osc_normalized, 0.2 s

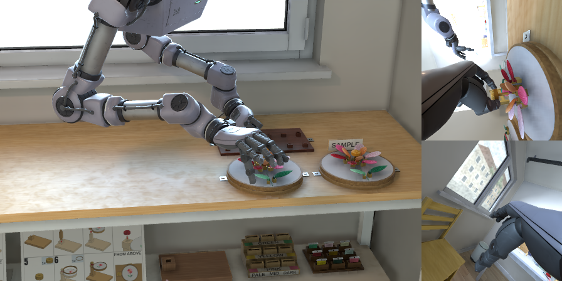R 406 -236 217, 67 -20 -71, 67 -25 70, 96, tips 15 -12 123, 26 105 124, 5 106 125, -16 106 122, -40 102 103. L 255 145 90, 85 4 -52, -15 98 -16, 12, tips 15 -27 124, 22 -64 126, 5 -45 63, -12 -43 56, -28 -40 51. Base. Camera 897 -1605 930, -38 83 -41, 90 43 2

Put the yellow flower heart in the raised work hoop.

[0.000, 0.000, 0.000, 0.000, 0.000, 0.000, -1.00, 0.000, 0.000, 0.000, 0.000, 0.000, 0.000, 0.000, 0.000, 0.000, 0.000, 0.000, 0.000, 0.000, 0.000, 0.000, 0.000, 0.001, -0.042, 0.000, 0.000, 0.000, 1.00, 0.000, 0.000, 0.000, 0.000, 0.000, 0.000, 0.000, 0.000, 0.000, 0.000, 0.000, 0.000, 0.000, 0.000, 0.000, 0.000, 0.000, 0.000]
